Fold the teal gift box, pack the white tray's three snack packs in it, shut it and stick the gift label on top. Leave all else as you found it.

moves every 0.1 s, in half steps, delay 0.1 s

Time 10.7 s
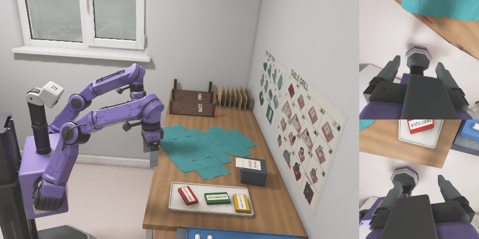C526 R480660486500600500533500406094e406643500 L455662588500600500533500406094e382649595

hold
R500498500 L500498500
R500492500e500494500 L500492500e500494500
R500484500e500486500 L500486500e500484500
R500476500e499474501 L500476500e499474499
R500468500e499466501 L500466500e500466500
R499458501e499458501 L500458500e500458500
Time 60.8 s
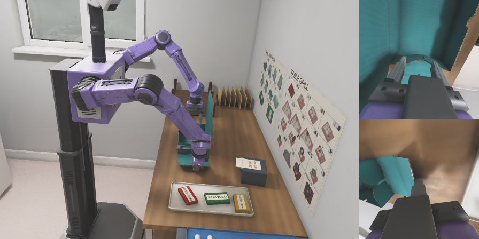C526 R531704538500590543499543410000e477593498 L532693631500599487400501504066e482583676

R505408592486498501500e493422567
R503418600463500501500e494408630
R503430609443500499510
R502452610430500496509
R501470602428500493500e470466712
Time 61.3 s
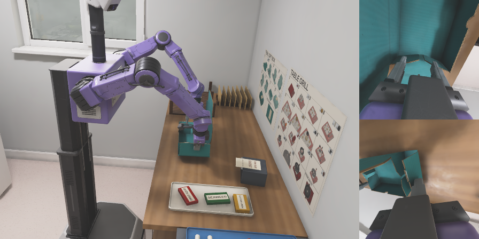C526 R532685559500596529500529404009e475576523 L532693631500599487400501504065e482583676

R501488572444502492500e482496628
Re503512532
R502502513487500499500e518518462
Re526524434
Re527532424
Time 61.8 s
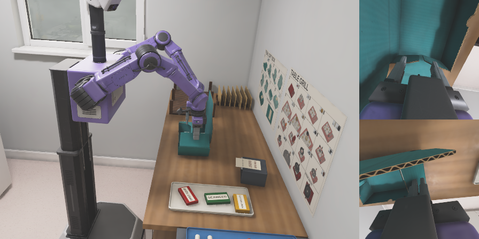C526 R532682570503600500500500400008e474576536 L532693632500599486400501504065e482583677

R503504503e527540421
Re525548423
R505504507494502495522e518538448
R504506520481502477500e503504514
R503512532470504459540e483470577
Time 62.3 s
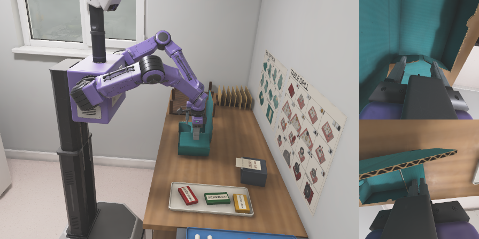C526 R532682570505600499500499400025e479583522 L532693631500599487400501503065e482583676

R499520534472504444525e466450610
R498530523483504438524e460452602
R497538506499500442500e466466575
R497540497508496453500e478482548
R497530497507494471500e490492526
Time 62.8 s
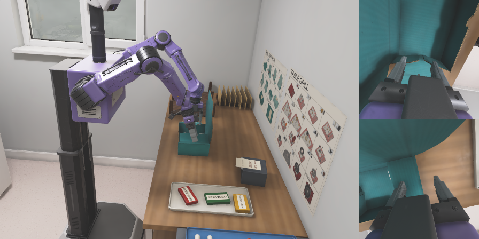C526 R531686575538591485493487401073e474576538 L532693631500599486400501504065e482583676

Re495496512
hold
hold
hold
R505522513504498498497e511518497
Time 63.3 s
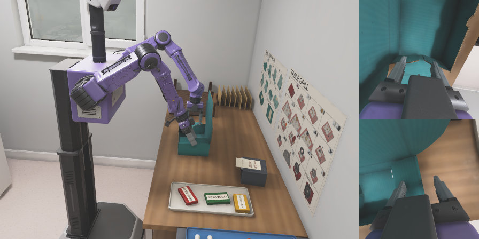C526 R531689575550586489494491401073e472575541 L532693631500599486400501504065e482583676

R509538525508496494500e522534493
R509546525511494494490e528542485
R508544518511494497482e526538478
R506540505508494500500e523534475
R503538497504496501491e520532478
